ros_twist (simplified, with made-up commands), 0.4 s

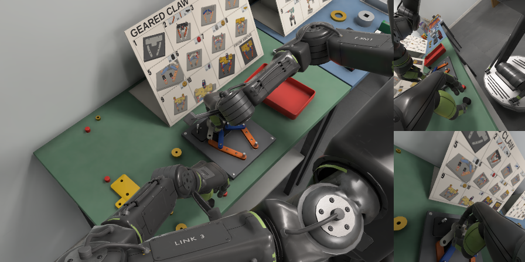R 432 17 48, 1 -3 -100, 88 -47 2, 3, tips 19 33 106, 18 59 108, 7 45 63, -10 43 56, -22 42 51. L 278 179 46, -2 0 -100, -1 100 0, 25, tips 15 -26 125, 23 -67 125, 6 -67 125, -10 -40 66, -21 -39 60. Base. Camera 16 492 915, 40 -40 -82, -70 -71 0

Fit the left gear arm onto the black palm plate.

right_twist: {linear: {x: 0.002, y: 0.002, z: -0.008}, angular: {x: 0.00, y: 0.04, z: 0.18}}
right_gripper: {position: 0.000}
right_thumb: {thumb_x: 0.000, thumb_y: 0.000, thumb_z: 0.000}
right_index: {index_x: 0.000, index_y: 0.000, index_z: 0.000}
right_middle: {middle_x: 0.000, middle_y: 0.000, middle_z: 0.000}
right_ring: {ring_x: 0.000, ring_y: 0.000, ring_z: 0.000}
right_little: {little_x: 0.000, little_y: 0.000, little_z: 0.000}
left_twist: {linear: {x: 0.000, y: 0.000, z: 0.000}, angular: {x: 0.00, y: 0.00, z: 0.00}}
left_gripper: {position: 0.026}
left_thumb: {thumb_x: 0.000, thumb_y: 0.000, thumb_z: 0.000}
left_index: {index_x: 0.000, index_y: 0.000, index_z: 0.000}
left_middle: {middle_x: 0.000, middle_y: 0.000, middle_z: 0.000}
left_ring: {ring_x: 0.000, ring_y: 0.000, ring_z: 0.000}
left_little: {little_x: 0.000, little_y: 0.000, little_z: 0.000}
cmd_vel: {linear: {x: 0.000, y: 0.000}, angular: {z: 0.000}}
